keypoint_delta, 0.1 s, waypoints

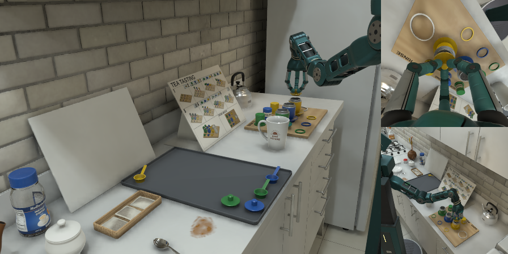R 480 396 1564, 0 100 1, -33 1 -94, 11, tips 0 -14 152, 12 7 152, -11 6 152. Base. Camera 539, -2 34 94, 100 5 0

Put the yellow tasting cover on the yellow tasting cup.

R498509500497499490504499510t500509496i490493494m512494493 B501500500
